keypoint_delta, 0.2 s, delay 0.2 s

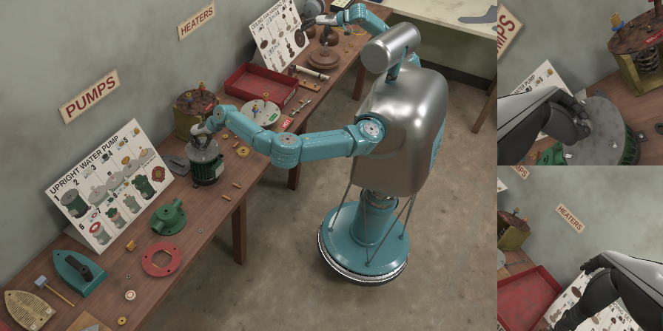R 292 1009 1706, -40 91 14, -85 -42 31, 96, tips 15 -12 123, 21 106 124, 4 106 125. L -182 1164 1164, -1 100 0, 98 1 -21, 10, tips 14 -35 123, 24 -59 125, 6 -62 126. Base. Camera 1347, 0 74 67, 100 0 0

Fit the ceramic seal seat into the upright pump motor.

R498500500500500500499500500 L500497500506500496497501498t500502500i500498500m500499500
